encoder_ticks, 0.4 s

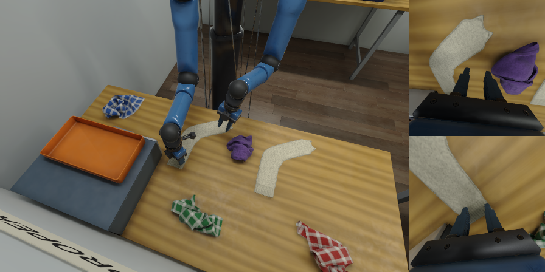R joints 19 8 93 0 -101 39, 464 -347 36, 0 0 -100, 84 54 0, 36. L joints -46 5 105 6 -98 4, 360 -109 95, 7 -23 -97, 70 71 -11, 34. Torso joints 728. Base. Camera 900 -262 885, -54 5 -84, 16 99 -4
2262,2138,3102,2047,903,2489,36,1524,2109,3246,2118,929,2089,34,728,0,0,2048

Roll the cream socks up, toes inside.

2262,2136,3083,2047,925,2489,36,1451,2125,3226,2062,818,2021,34,728,0,0,2048
